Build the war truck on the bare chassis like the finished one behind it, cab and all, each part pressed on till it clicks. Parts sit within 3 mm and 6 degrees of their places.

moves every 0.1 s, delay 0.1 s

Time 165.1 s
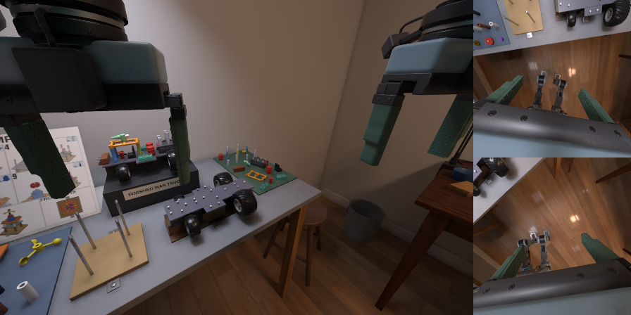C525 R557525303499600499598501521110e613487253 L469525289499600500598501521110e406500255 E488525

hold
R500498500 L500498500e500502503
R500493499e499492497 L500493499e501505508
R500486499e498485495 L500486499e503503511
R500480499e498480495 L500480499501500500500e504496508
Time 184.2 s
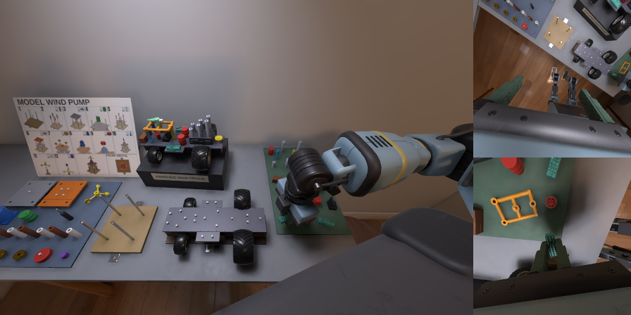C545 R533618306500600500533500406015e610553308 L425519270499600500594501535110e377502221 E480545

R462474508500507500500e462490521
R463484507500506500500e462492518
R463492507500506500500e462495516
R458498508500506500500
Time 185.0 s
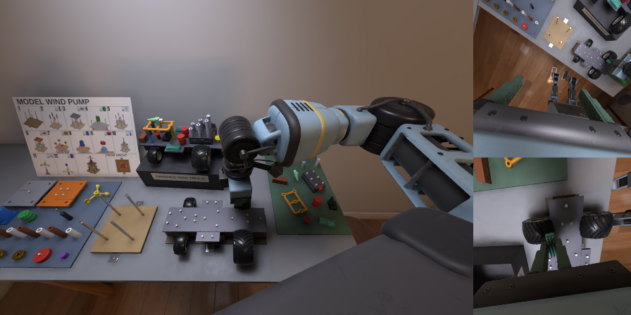C545 R496606312500600500512500401015e573549323 L425519270499600500594501535110e377502221 E480545

R464507508501505501500
R478510505501503501500
R490512502
R497508501500501500500
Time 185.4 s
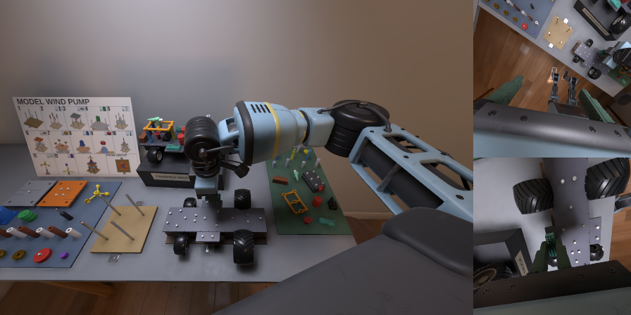C545 R480609315500600500504500400015e558551323 L425519270499600500594501535110e377502221 E480545

hold
hold
hold
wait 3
R500503499500501500500
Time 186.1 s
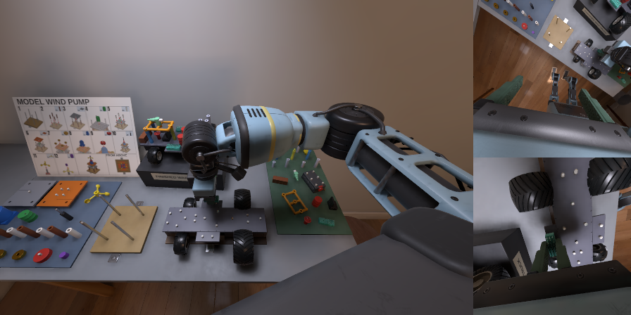C545 R479611315500600500503500400015e557552323 L425519270499600500594501535110e377502221 E480545

R499507499
R499509500
R500508500499501501500
R501508501494501501500
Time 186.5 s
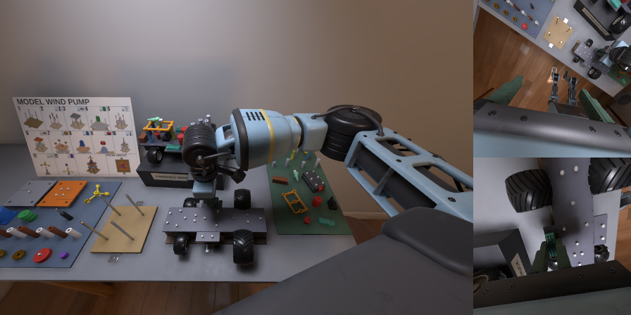C545 R479613315500600500502500400015e556554323 L425519270499600500594501535110e377502221 E480545

R501509502490500500500
R501508503493500500500
R502509500
R503512499
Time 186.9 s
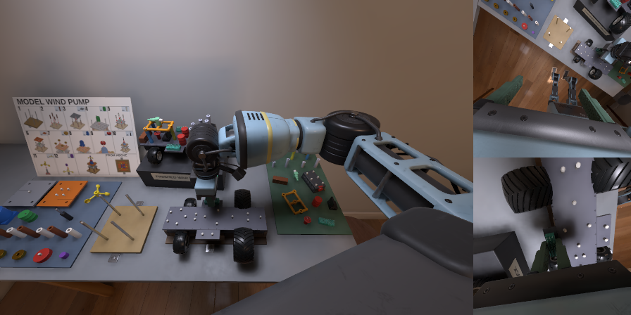C545 R479616316500600491501491400015e557556323 L425519270499600500594501535110e377502221 E480545

R504517498
hold
R504517498
R504516498499499498500
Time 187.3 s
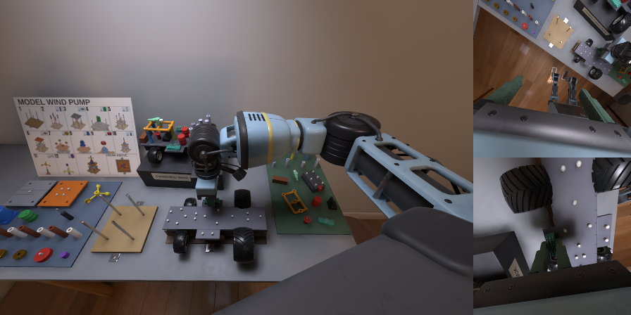C545 R479616317498600491501491400015e558557323 L425519270499600500594501535110e377502222 E480545

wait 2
R502508499
R501502499500499498500
R501499498505500498500e497493500
R501498497509500498510
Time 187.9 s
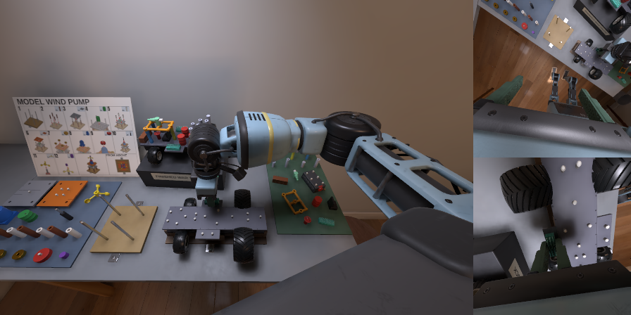C545 R479616316498600491501491400015e558557323 L425519270499600500594501535110e377502221 E480545

R501498497506499498508
hold
R500500500500500499500
R500499500
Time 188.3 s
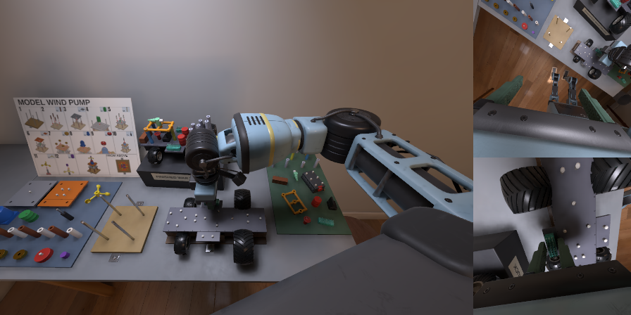C545 R479616315499600499502499400023e557555323 L424519270499600500594501535110e377502221 E480545

R500493500
R501486500
R505483499
R512484499500501500507
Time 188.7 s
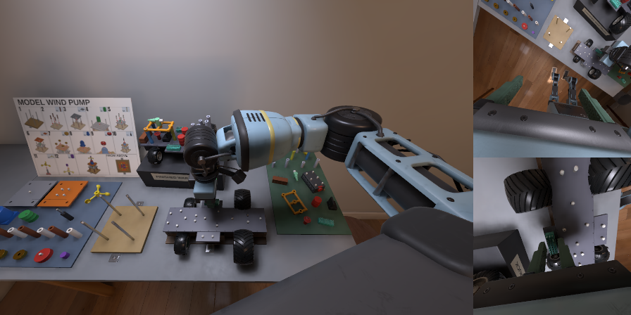C545 R479613315500600499501499400023e557553323 L424519270499600500594501535110e377502221 E480545

R524489498500502500500
R535495497500503500500
R545498496500503500500
R551500495500504500500
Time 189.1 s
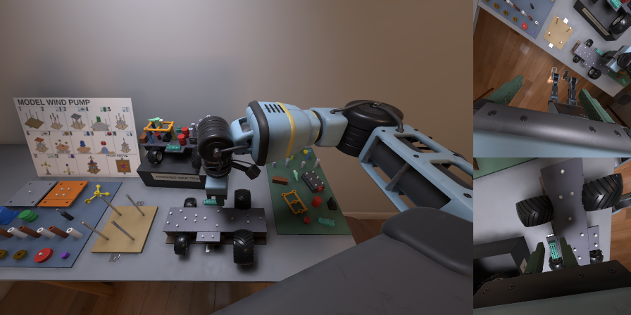C545 R487608315500600500499500400030e567551323 L424519270499600500594500535110e377502221 E480545

R553501494499504500500e552495490
R553502495499504500500e552497485
R552504495500504499500e553501481
R552508495500504499500e550500477
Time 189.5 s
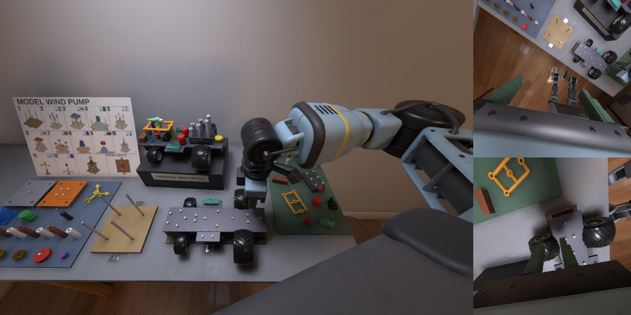C545 R512608313499600499493499400030e590550319 L425519270499600500594500535110e377502221 E480545

R551514495499504499500
R550516495500504500500
R550517495500504500500
R550517496500504500500
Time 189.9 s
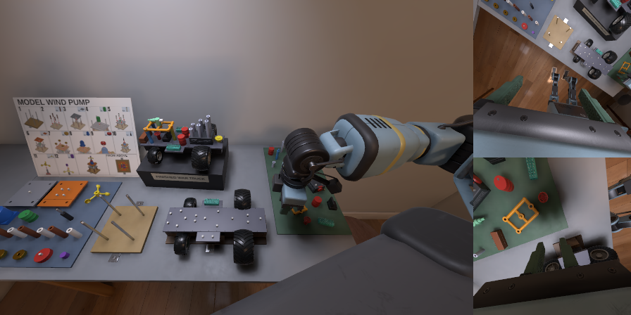C545 R535613311499600500487500401030e612551307 L424519270499600500594500535110e377502221 E480545

R550518496500504500500
R548517496500503500500
R542515496500503499500
R535512496500503499500
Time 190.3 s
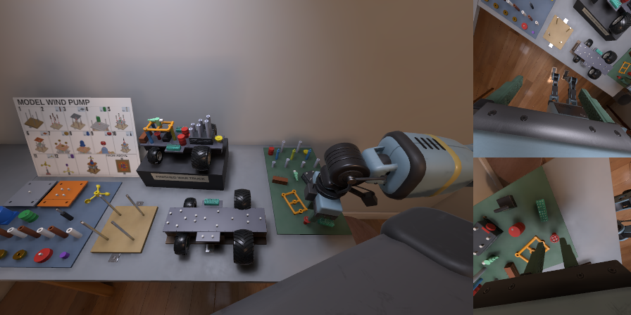C545 R556621309499600500481499402030e630550289 L424519270499600500594500535110e377502221 E480545

R525509498500502500500
R516506499
R508503500
hold
